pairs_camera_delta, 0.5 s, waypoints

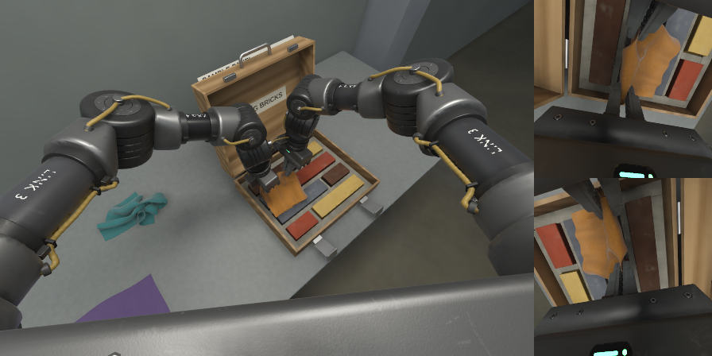R 65 -22 818, -13 62 77, -63 -65 42, 3. L -5 26 787, 13 44 89, 63 66 -42, 10. Base. Head -6 57. Camera 777, 0 -54 -84

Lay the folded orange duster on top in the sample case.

R: position x=-1 y=-1 z=+4 rotation rx=+0.1 ry=+0.1 rz=+0.1 grip=-3 | L: position x=-1 y=-1 z=+4 rotation rx=+0.1 ry=+0.0 rz=+0.0 grip=-4 | base forward=+0 left=+0 turn_left=+0.0 | head pan=+0.1 tilt=+0.0
